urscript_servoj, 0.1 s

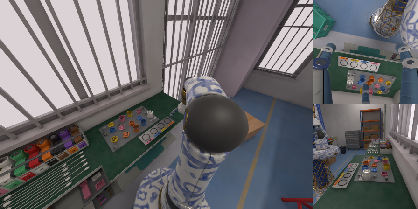R joints 39 0 3 113 0 67 -126, 339 -205 1067, 0 0 -100, 0 100 0, 142, tips 0 -82 147, 71 41 147, -71 41 147. Torso joints 514. Base. Camera 18 116 1549, 70 -32 -63, -42 -91 0
servoj([0.6885, -0.0072, 0.0547, 1.9801, 0.0000, 1.1688, -2.2053])
rq_move(0)
set_thumb([0.000, -0.082, 0.147])
set_index([0.071, 0.041, 0.147])
set_middle([-0.071, 0.041, 0.147])
set_torso([0.514])
set_base([0.000, 0.000, 0.0000])

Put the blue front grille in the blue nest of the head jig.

servoj([0.6879, -0.0040, 0.0553, 1.9784, -0.0002, 1.1680, -2.2034])
set_base([0.002, 0.000, 0.0028])
